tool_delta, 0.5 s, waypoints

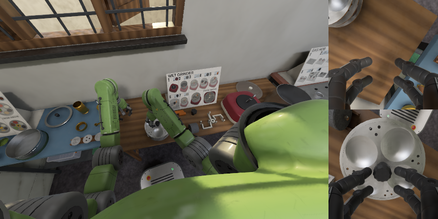R -56 656 317, 0 100 0, -76 0 -65, 38, tips 19 -27 147, 18 27 147, -18 26 146, -18 -26 146. L -262 627 349, 1 100 0, -80 0 -60, 37, tips 18 26 146, 18 -27 147, -18 -27 147, -18 27 147. Base. Camera 788, 0 85 53, 100 0 0

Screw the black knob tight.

R510516501500500371500i500501500m500501500r500500500 L500500500500500500501t500500500i500500500m500500500r500499500 B500500500
